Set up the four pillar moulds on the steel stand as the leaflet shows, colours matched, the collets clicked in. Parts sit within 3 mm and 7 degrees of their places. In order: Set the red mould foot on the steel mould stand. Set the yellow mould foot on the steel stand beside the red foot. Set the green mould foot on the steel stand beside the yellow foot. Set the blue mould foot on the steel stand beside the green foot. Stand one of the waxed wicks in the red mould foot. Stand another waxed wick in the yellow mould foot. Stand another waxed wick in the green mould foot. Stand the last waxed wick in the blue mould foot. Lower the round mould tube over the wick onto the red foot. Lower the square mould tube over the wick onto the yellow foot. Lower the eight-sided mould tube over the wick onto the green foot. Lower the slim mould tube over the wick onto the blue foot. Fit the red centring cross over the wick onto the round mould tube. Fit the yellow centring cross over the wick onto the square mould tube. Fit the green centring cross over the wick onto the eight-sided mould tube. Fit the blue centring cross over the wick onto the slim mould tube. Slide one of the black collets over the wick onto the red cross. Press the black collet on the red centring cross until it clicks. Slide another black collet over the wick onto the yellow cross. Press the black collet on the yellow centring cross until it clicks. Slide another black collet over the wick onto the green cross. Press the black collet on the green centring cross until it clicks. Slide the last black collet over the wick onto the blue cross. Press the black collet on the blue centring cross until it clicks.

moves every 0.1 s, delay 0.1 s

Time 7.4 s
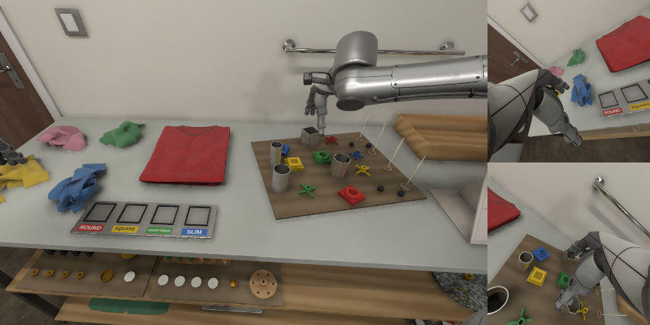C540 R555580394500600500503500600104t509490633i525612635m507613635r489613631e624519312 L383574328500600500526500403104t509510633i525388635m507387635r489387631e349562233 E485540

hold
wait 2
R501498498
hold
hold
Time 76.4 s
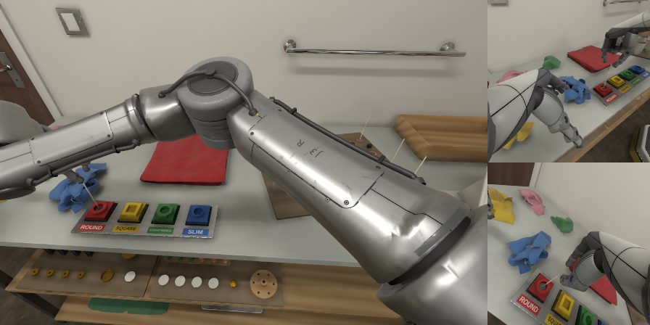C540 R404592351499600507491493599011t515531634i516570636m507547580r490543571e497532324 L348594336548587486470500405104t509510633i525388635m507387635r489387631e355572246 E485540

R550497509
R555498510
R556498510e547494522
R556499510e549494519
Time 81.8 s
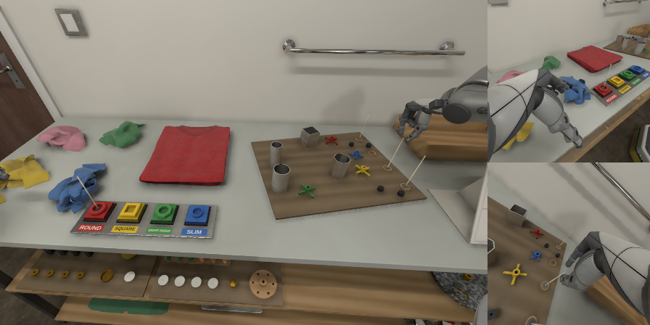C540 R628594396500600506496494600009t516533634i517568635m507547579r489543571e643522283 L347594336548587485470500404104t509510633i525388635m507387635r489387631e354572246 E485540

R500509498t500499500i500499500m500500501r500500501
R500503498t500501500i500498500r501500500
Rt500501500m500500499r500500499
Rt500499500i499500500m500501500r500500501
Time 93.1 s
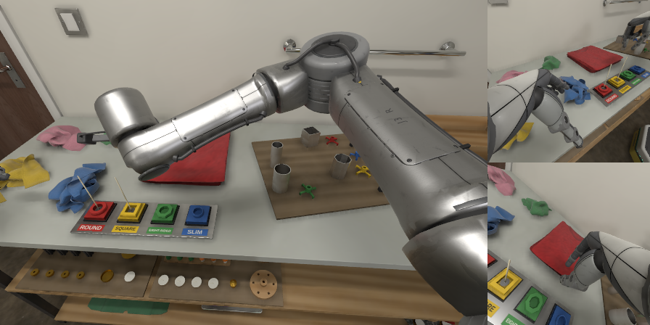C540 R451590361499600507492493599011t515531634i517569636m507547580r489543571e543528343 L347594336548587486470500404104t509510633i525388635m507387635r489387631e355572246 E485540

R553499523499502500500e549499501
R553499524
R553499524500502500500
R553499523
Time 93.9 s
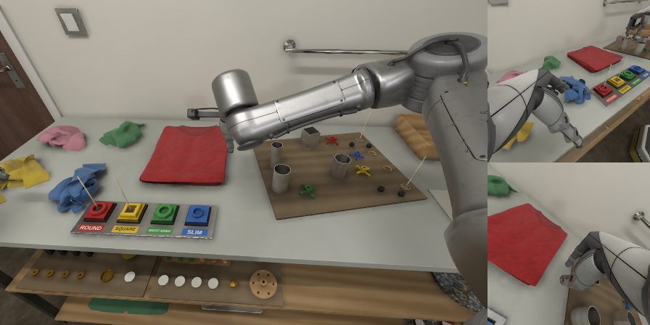C540 R496590382500600506497494600011t515531634i517569636m507547580r489543571e586528340 L347594336548587486470500405104t509510633i525388635m507387635r489387631e354572246 E485540

R553498524500502500500e538499483
R553499523
R553499523500502500500
R553499524501502500500
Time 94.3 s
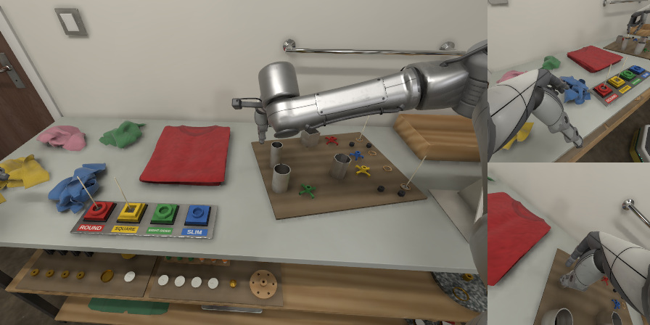C540 R519590392500600506499494600011t515531634i517569636m507547580r489543571e603527332 L347594336548587486470500404104t509510633i525388635m507387635r489387631e354572246 E485540

R553499524501502500500e525500483
R553499523500502500500e521498484
R552499523500502500500e519500485
R553499523500502500500e516502487
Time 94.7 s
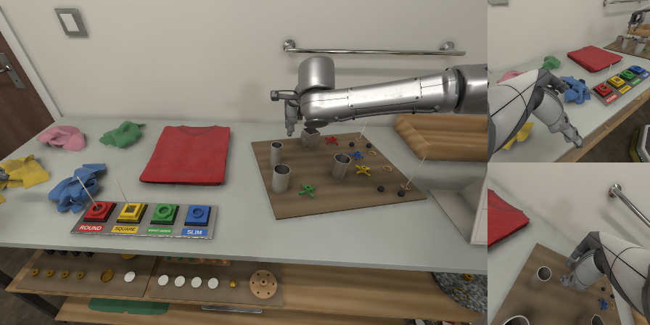C540 R541590403500600506502494600011t515531634i517569636m507547580r489543571e615527324 L347594336548587486470500404104t509510633i525388635m507387635r489387631e354572246 E485540

R553498523501502500500e513502489
R553498523501502500500e511500490
R553499523501502500500
R552499523
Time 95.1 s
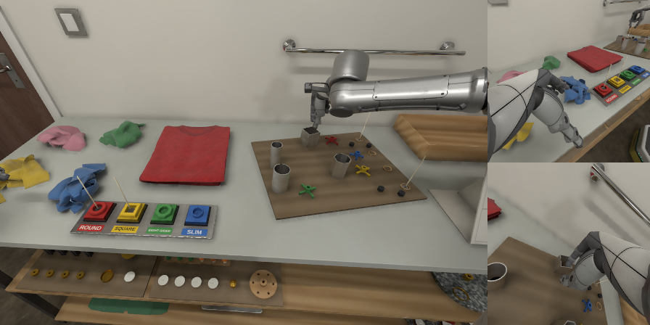C540 R564590413500600506505494600011t515531634i517569636m507547580r489543571e622527317 L347594336548587486470500404104t509510633i525388635m507387635r489387631e354572246 E485540

R552499523500502500500
R552499523
R552498523501502499500e497502504
R552498524e494501506
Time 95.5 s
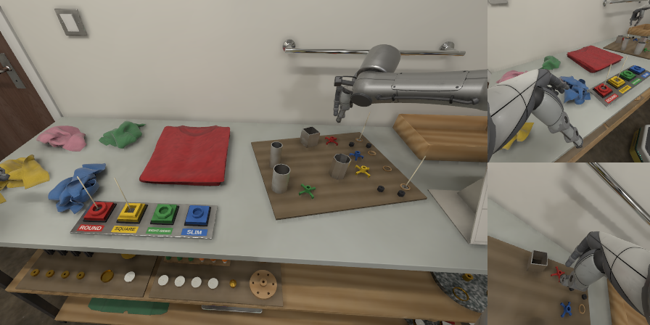C540 R586590423499600505507495600011t515531634i517569636m507547580r489543571e625528315 L347594336548587486470500404104t509510633i525388635m507387635r489387631e354572246 E485540

R551498523501501500500e492506510
R550499522e489508514
R548499521501501499500e486510517
R539498518501502499500
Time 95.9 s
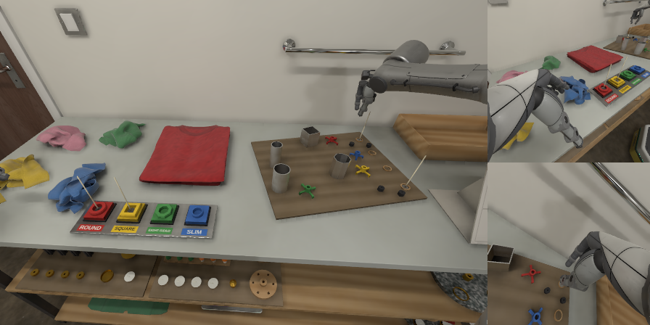C540 R608590434499600506508494600011t515531634i517569636m507547580r489543571e622529318 L347594336548587486470500404104t509510633i525388635m507387635r489387631e354572246 E485540

R527499512
R515499506
hold
hold
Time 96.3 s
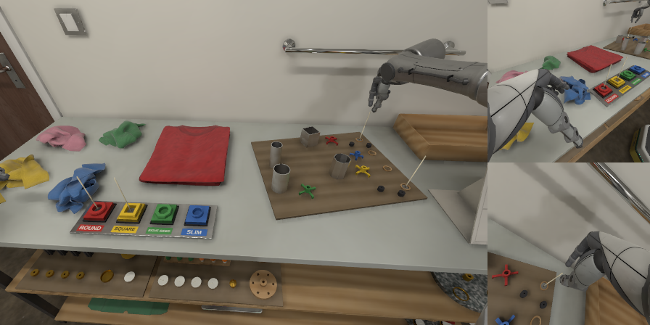C540 R621590440500600506510494599011t515531634i517569636m507547580r489543571e618533322 L347594336548587485470500404104t509510633i525388635m507387635r489387631e354572246 E485540

hold
hold
R500499499
R500500499t501502500i500498500
R500505499
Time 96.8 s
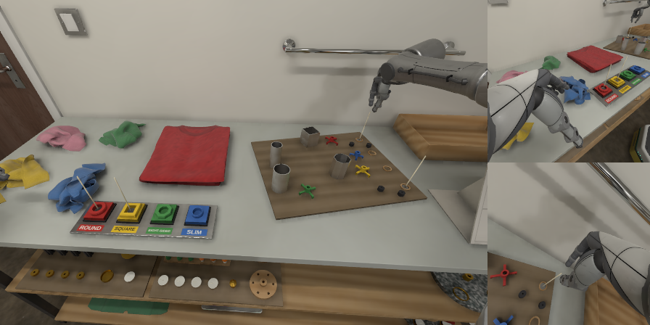C540 R621589440500600506510494599011t515531634i517569636m507547580r489543571e618533323 L347594336548587485470500404104t509510633i525388635m507387635r489387631e354572246 E485540

R500510500
R500516500
R500519499
R500515499
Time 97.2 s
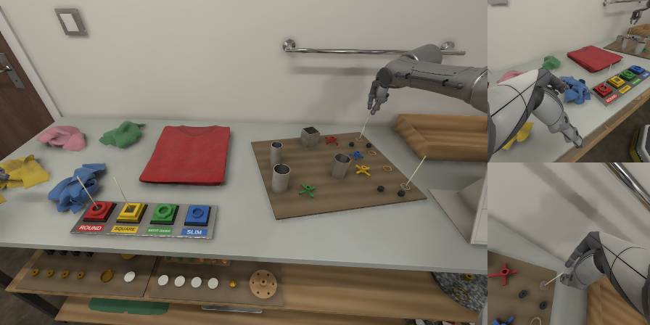C540 R621594440500600506510494599008t516533634i517568636m507547580r489543571e617535323 L347594336548587485470500404104t509510633i525388635m507387635r489387631e354572246 E485540

R499509499
R499503498
R500500498
hold
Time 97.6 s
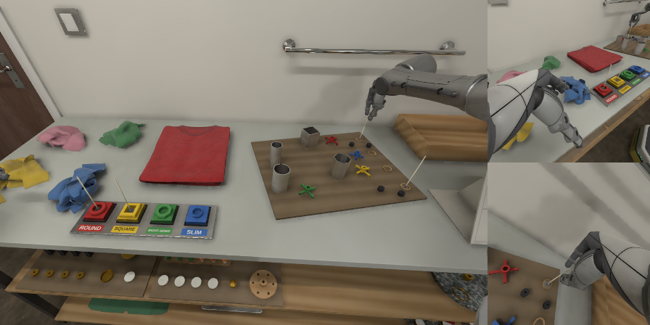C540 R621599440500600506510494599008t516533634i517568636m507547580r489543571e617538324 L347594336548587485470500405104t509510633i525388635m507387635r489387631e354572246 E485540

R500499499499500500500
hold
hold
hold
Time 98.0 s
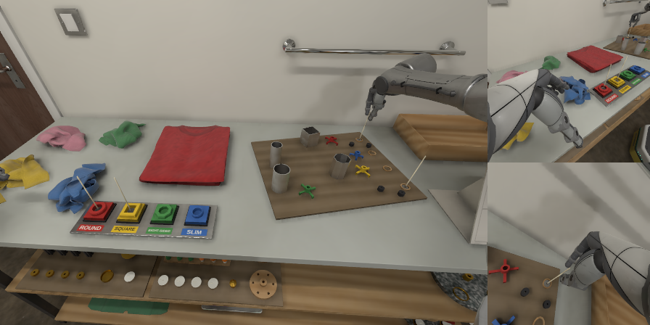C540 R621599441500600505510495599008t516533634i517568636m507547580r489543571e617538324 L347594336548587485470500404104t509510633i525388635m507387635r489387631e354572246 E485540

hold
R499498498
R498498498
hold
R500499498
hold
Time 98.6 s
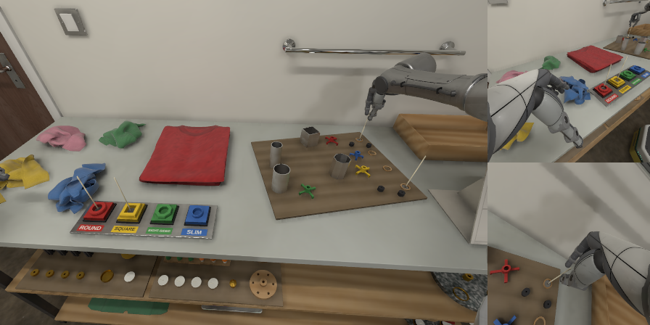C540 R621599440500600505510495599008t516533634i517568636m507547580r489543571e617537324 L347594336548587485470500405104t509510633i525388635m507387635r489387631e354572246 E485540

hold
R501500498
R502500498
hold
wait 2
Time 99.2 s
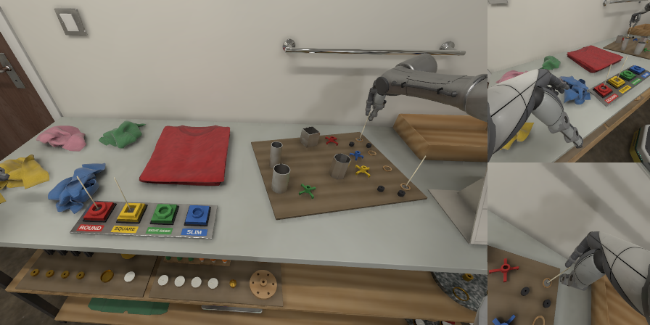C540 R621599440500600505510495599008t516533634i517568636m507547580r489543571e617538324 L347594336548587485470500405104t509510633i525388635m507387635r489387631e354572246 E485540

Rt500503500i500495500
Rt501505500i501494500
Rt501505500i501493500
Rt501505500i501493500
Rt501504500i501494500
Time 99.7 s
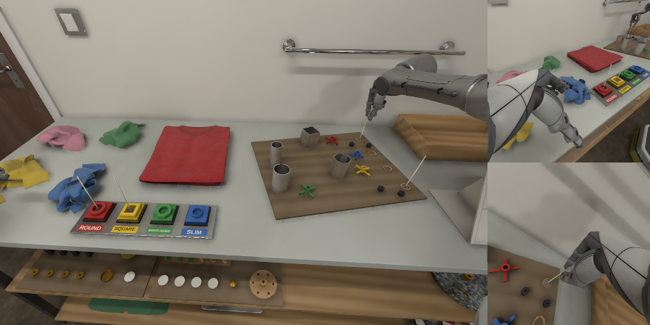C540 R621599440500600505510495599000t516538634i518561636m507547580r489543571e617538324 L347594336548587485470500405104t509510633i525388635m507387635r489387631e354572246 E485540

Rt501504500i501495499
Rt501505500i500497499
Rt500503499i500496499
Ri500495499m500500498r500500498
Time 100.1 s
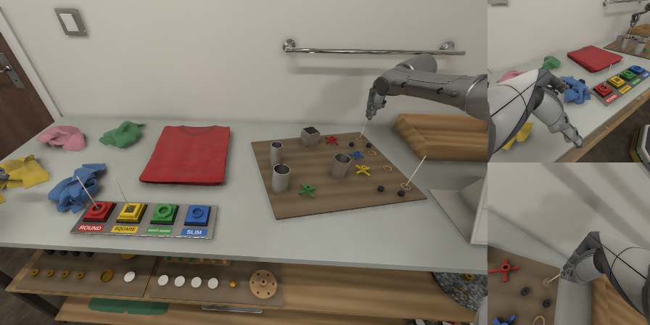C540 R621599440500600505510495599000t517541635i518557636m507547580r489543571e617538324 L347594336548587485470500405104t509510633i525388635m507387635r489387631e354572246 E485540

Rm500500497r500500497
hold
R500495499t500503499m500500498
R500487498
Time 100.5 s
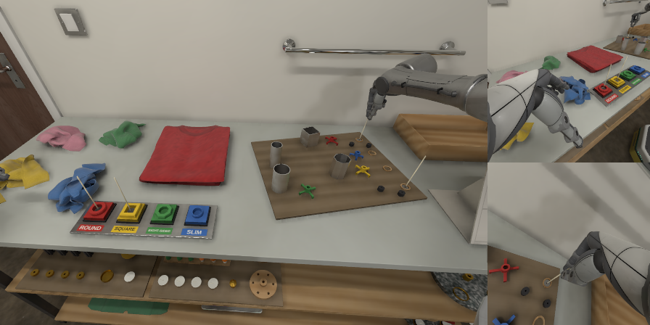C540 R621599440500600505510495599000t517540635i518556636m507547577r489543568e617538324 L347594336548587485470500405104t509510633i525388635m507387635r489387631e354572246 E485540

R495478495
R487472489
R476472481e511479485
R466474473e514477481
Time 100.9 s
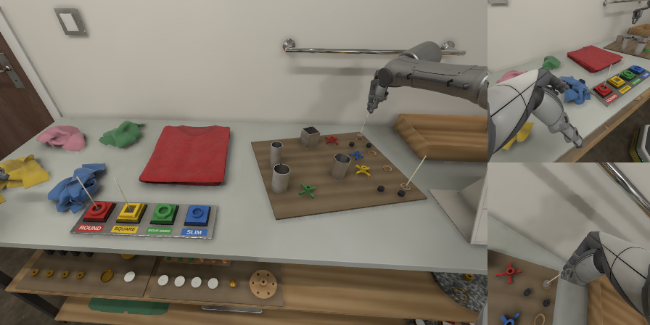C540 R618590437501600506510494599000t517540634i518556636m507547576r489543568e619533321 L347594336548587485470500405104t509510633i525388635m507387635r489387631e354572246 E485540

R460480468500499500500
R457485466
R456489466
R455491466
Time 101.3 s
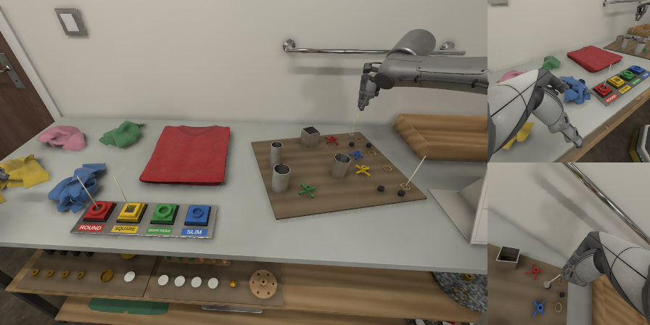C540 R600582425501600507509493599000t517540634i518556636m507547576r489543568e627525312 L347594336548587485470500405104t509510633i525388635m507387635r489387631e354572246 E485540

R455493465
R455494465499499501500
R455495466e498494500
R454496466e495493503
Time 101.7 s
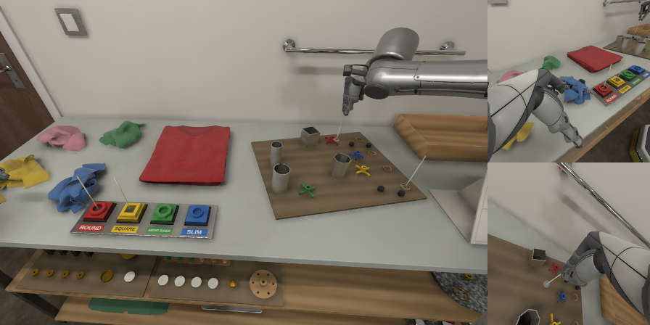C540 R581579410501600507509493599000t517540634i518556636m507547576r489543568e630523307 L347594336548587485470500405104t509510633i525388635m507387635r489387631e354572246 E485540

R453496467
R453496468499499500500
R453496469
R452496469
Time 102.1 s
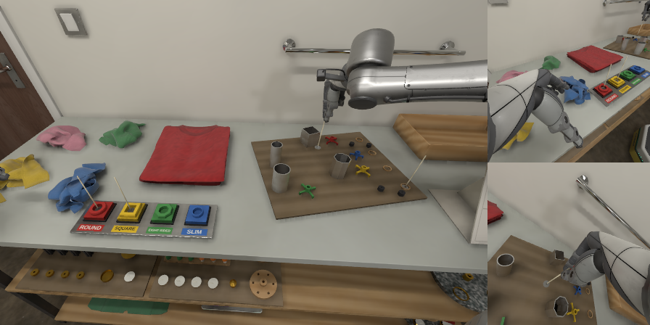C540 R561577396501600507508493599000t517540634i518556636m507547576r489543568e628520308 L347594336548587485470500405104t509510633i525388635m507387635r489387631e354572246 E485540

R452496470499499500500e481495519
R451495472e478493521
R451495473499499500500e473494524
R451496473e470495525
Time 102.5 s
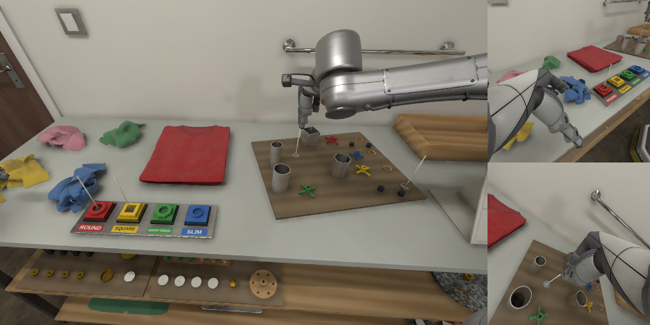C540 R540575384501600507507493599000t517540634i518556636m507547576r489543568e621518315 L347594336548587485470500405104t509510633i525388635m507387635r489387631e354572246 E485540

R450496474499499501500e466496526
R450495475e461495526
R450495476e458493525
R450496477e454493524
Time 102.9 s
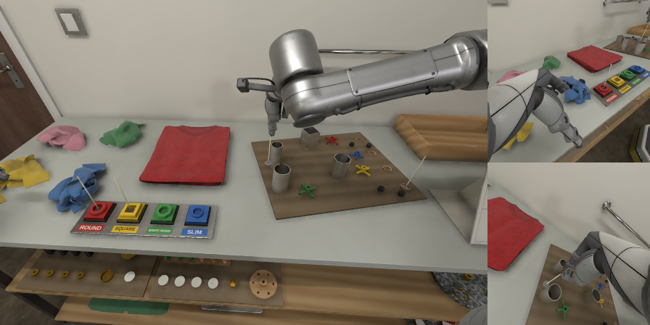C540 R518573373500600506506494600000t517540634i518556636m507547576r489543568e607516326 L347594336548587485470500405104t509510633i525388635m507387635r489387631e354572246 E485540

R449495478500499500500e451493522
R449495479e449494519
R449495480e447495516
R449496480e446495513
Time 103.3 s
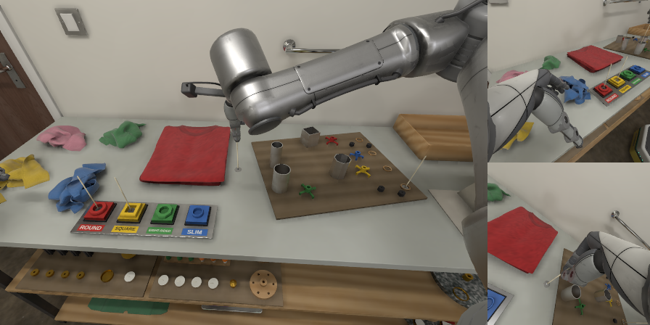C540 R496572364501600506506494600000t517540634i518556636m507547576r489543568e587512335 L347594336548587485470500405104t509510633i525388635m507387635r489387631e354572246 E485540

R449497480e445496510
R449498480500499501500e445498507
R449502480e445500504
R449506481
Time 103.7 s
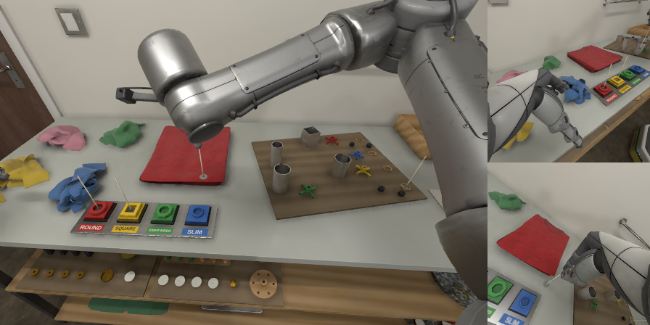C540 R474571356500600506505494600000t517540634i518556636m507547576r489543568e564510339 L347594336548587485470500404104t509510633i525388635m507387635r489387631e354572246 E485540

R452513481500499500500
R455520483
R464527486
R476533490
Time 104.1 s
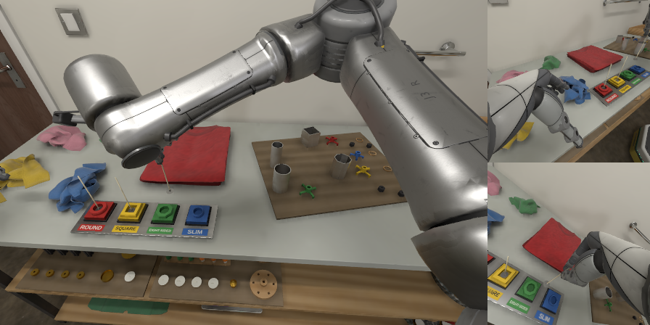C540 R453578349501600506504494600000t517540634i518556636m507547576r489543568e541513339 L347594336548587485470500405104t509510633i525388635m507387635r489387631e355572246 E485540

R488531494e481519501
R496522497
R500512498
hold
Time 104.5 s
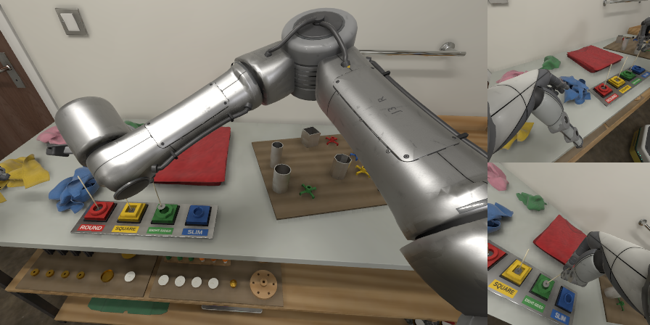C540 R447590347501600506504494600000t517540634i518556636m507547576r489543568e531521339 L347594336548587485470500405104t509510633i525388635m507387635r489387631e355572246 E485540

hold
hold
hold
R502499500
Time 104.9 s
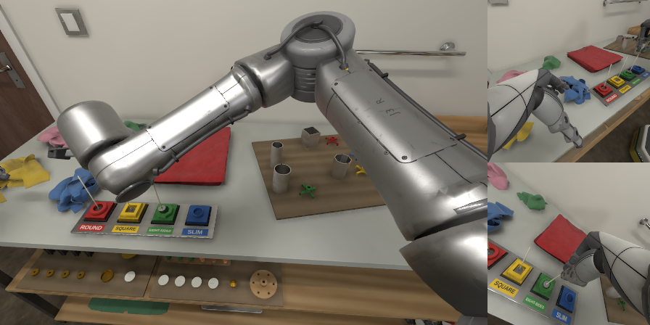C540 R447591347500600506504494600000t517540634i518556636m507547576r489543568e531522339 L347594336548587485470500405104t509510633i525388635m507387635r489387631e355572246 E485540

hold
R502499500
R502499500
hold
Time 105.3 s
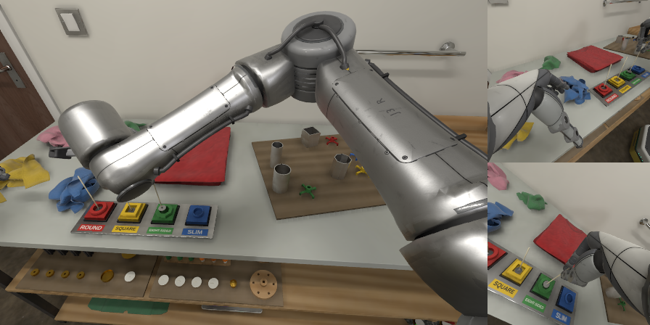C540 R448591347500600506504494600000t517540634i518556636m507547576r489543568e531522339 L347594336548587485470500405104t509510633i525388635m507387635r489387631e355572246 E485540

hold
R503502500
R503506501
R503508501
R502508500
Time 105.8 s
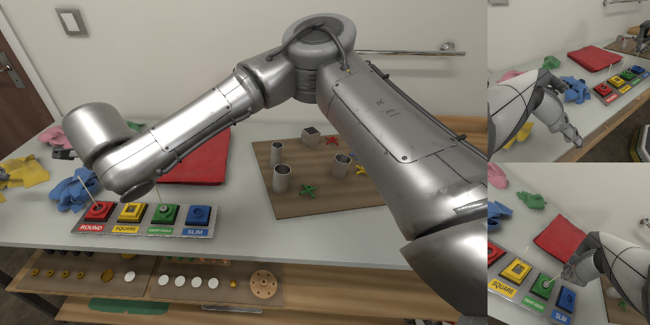C540 R448592347500600506504494600000t517540634i518556636m507547576r489543568e532523340 L347594336548587486470500405104t509510633i525388635m507387635r489387631e355572246 E485540

R502507499
R501505499
R501502499
hold
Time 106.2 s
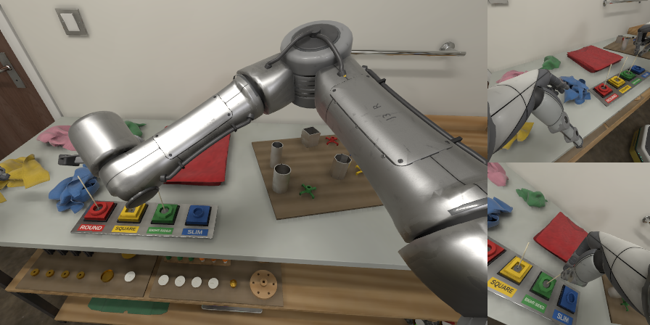C540 R448595348500600506504494600000t517540634i518556636m507547576r489543568e532525340 L347594336548587485470500405104t509510633i525388635m507387635r489387631e355572246 E485540

hold
Rt500502500i500499500
Rt500500501i500499500
Rt500499500i500501500
hold
Rt500499499i500502500
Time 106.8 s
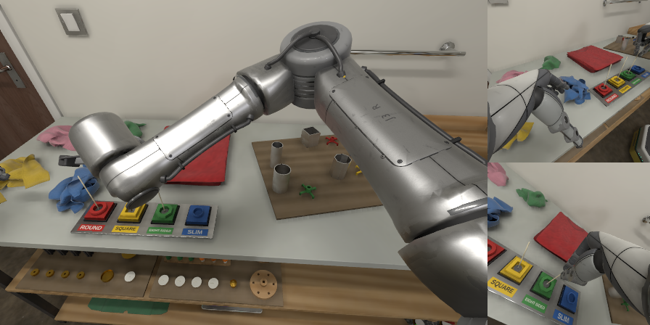C540 R448596348500600506504494600000t517539635i518556636m507547576r489543568e532525340 L347594336548587485470500405104t509510633i525388635m507387635r489387631e355572246 E485540

Rt500498500
Rt499495500i499505500
Rt499492500i499510500m500500502r500500501
Rt499492500i499511500m500500503r500500502
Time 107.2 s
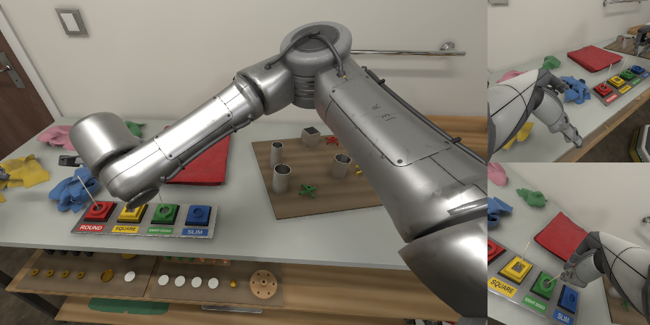C540 R448596348500600506504494600000t516537635i518559636m507547576r489543568e532525340 L347594336548587485470500405104t509510633i525388635m507387635r489387631e355572246 E485540

Rt499496500
Rt500499500m500500502r500500502
Rt500501500
R501496499
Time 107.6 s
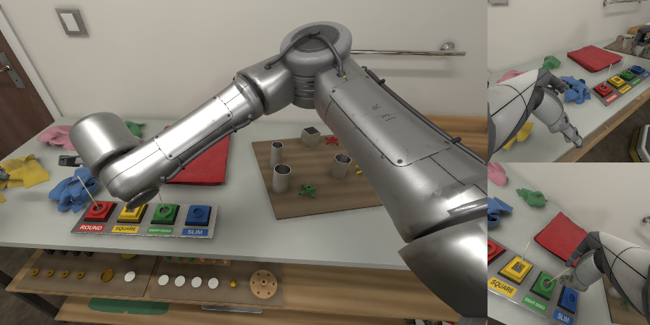C540 R448596348500600506504494600012t515530635i517569636m507547579r489543570e532525340 L347594336548587485470500405104t509510633i525388635m507387635r489387631e355572246 E485540

R501489499
R506487501
R515490503
R528494507e525494504
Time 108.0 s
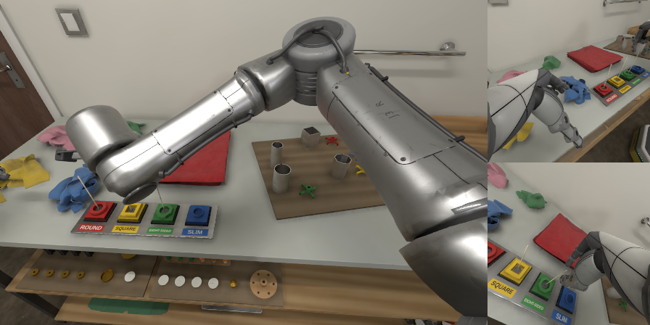C540 R449592348500600506504494600011t515531635i517570636m507547580r489543571e533523340 L347594336548587485470500405104t509510633i525388635m507387635r489387631e355572246 E485540

R541496512e539495506
R549497515e548497506
R553498515500499500500e553500504
R554498516e554498500
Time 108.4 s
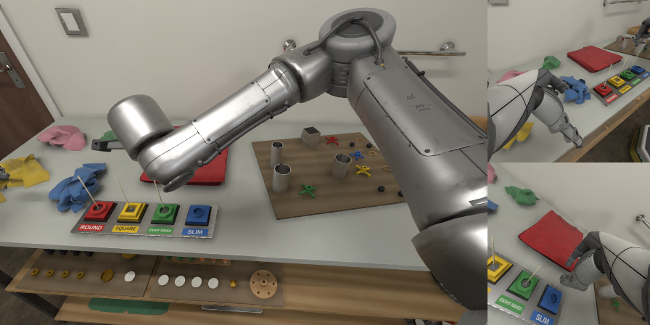C540 R464591353500600506504494600011t515531635i517570636m507547580r489543571e549521342 L347594336548587485470500405104t509510633i525388635m507387635r489387631e355572246 E485540

R555499516
R555499516
R554499516500499500500
R555499515e555500485
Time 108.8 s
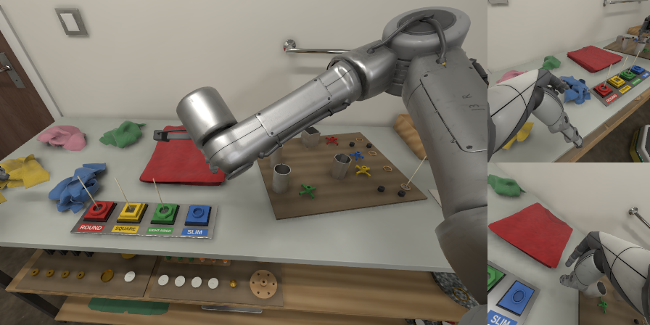C540 R487590360500600506503494600011t515531635i517570636m507547580r489543571e574521341 L347594336548587486470500404104t509510633i525388635m507387635r489387631e354572246 E485540

R555499514
R555499513
R555499513500499499500
R556499512e549500471
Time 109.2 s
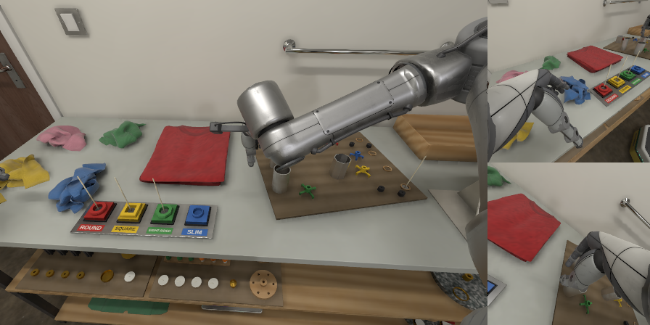C540 R510590366499600506502494600011t515531635i517570636m507547580r489543571e598521333 L347594336548587486470500405104t509510633i525388635m507387635r489387631e354572246 E485540

R556499510500499500500e546499467
R556499508e545500464
R556499508500499500500e542501462
R556499507e537500461
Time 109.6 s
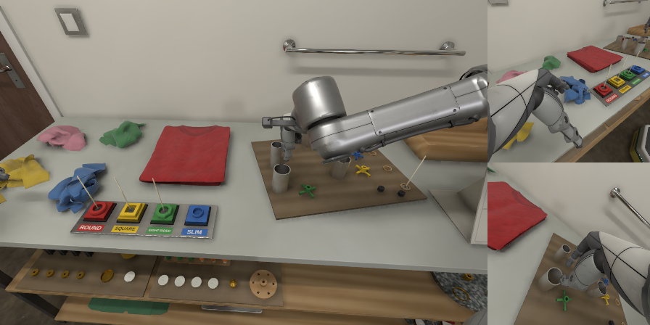C540 R534590371500600506500494600011t515531635i517570636m507547580r489543571e619521318 L347594336548587486470500405104t509510633i525388635m507387635r489387631e354572246 E485540

R556499506e534500460
R556499505500499500500e530499459
R557499503
R557499502
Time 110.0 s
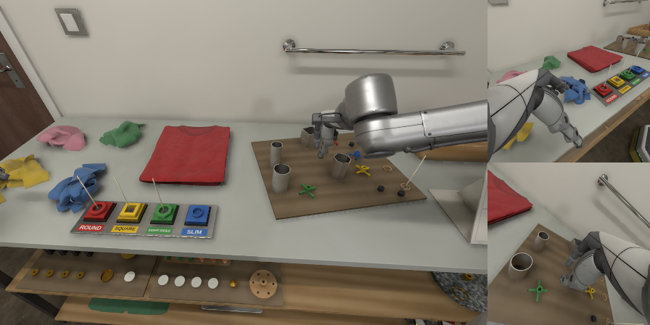C540 R558590374500600506499494600011t515531635i517570636m507547580r489543571e634521300 L347594336548587486470500404104t509510633i525388635m507387635r489387631e354572246 E485540

R556499501
R556499500500499500500
R557499499
R556499498
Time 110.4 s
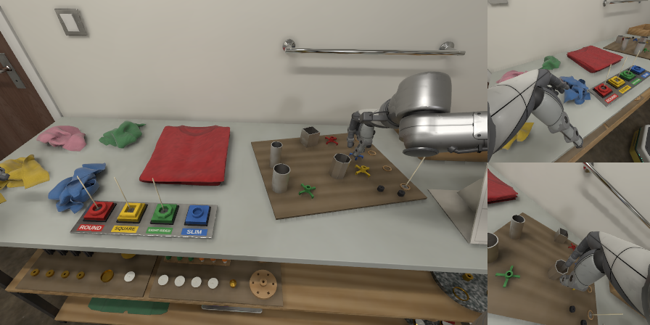C540 R582590375499600506498494600011t515531635i517570636m507547580r489543571e643520282 L347594336548587486470500404104t509510633i525388635m507387635r489387631e354572246 E485540

R556499498
R556499498500499500500
R556499498
R555499498
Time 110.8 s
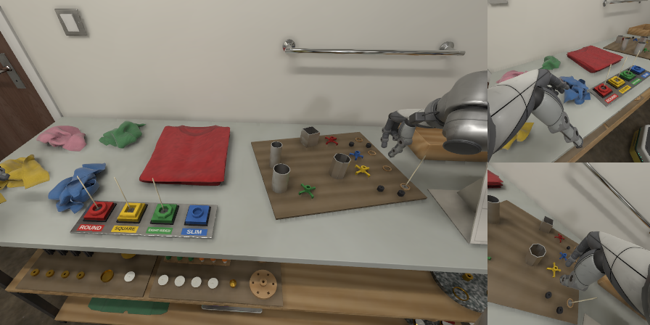C540 R606590375499600506497494600011t515531635i517570636m507547580r489543571e647519268 L347594336548587486470500404104t509510633i525388635m507387635r489387631e354572247 E485540

R551498498e503502486
R542498499
R529499499
R517499499
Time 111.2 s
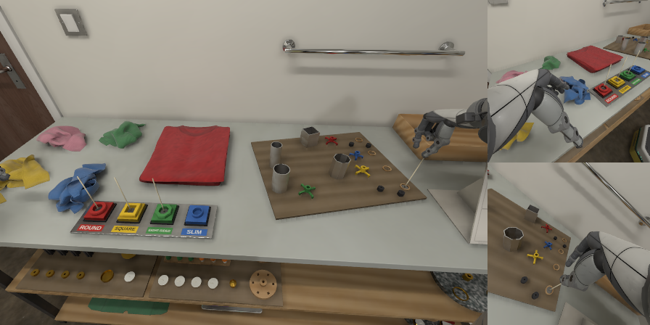C540 R628589374499600506496494600011t515531635i517570636m507547580r489543571e648519261 L347594336548587486470500405104t509510633i525388635m507387635r489387631e354572247 E485540

R507498499501500499500
hold
hold
hold
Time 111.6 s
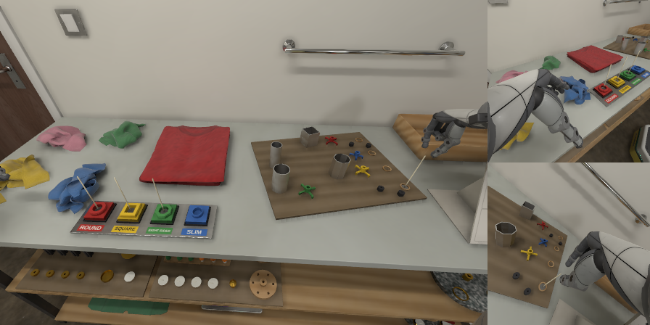C540 R632589374499600506496494600011t515531635i517570636m507547580r489543571e648519260 L347594336548587485470500405104t509510633i525388635m507387635r489387631e354572247 E485540

hold
R499500499
hold
R499500499
hold
